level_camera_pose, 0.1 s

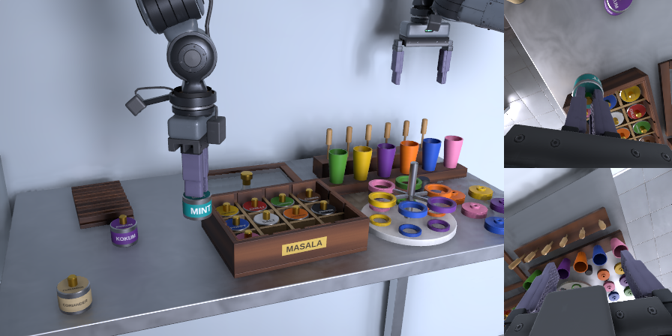R 376 262 1198, 0 100 0, 100 0 8, 94. L -87 344 779, 0 100 0, 24 0 97, 12. Base. Camera 479, 0 37 93, 100 0 0
R594566550500600500600500508094 L478586445500600500524500597012 B500500500

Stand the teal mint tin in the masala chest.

R594565550 L490586445500600500526500597000
